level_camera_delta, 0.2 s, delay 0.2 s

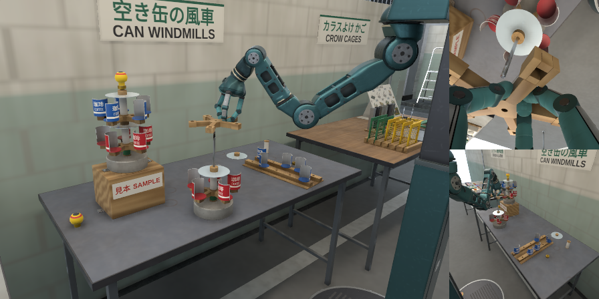R 10 277 1150, -21 94 -26, 68 -5 -73, 6, tips 0 -23 151, 4 3 151, -5 3 152. Base. Camera 643, 1 32 95, 100 -2 0

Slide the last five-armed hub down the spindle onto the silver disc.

R495515522500500500552t500541470i455474437m546473435 B500500500
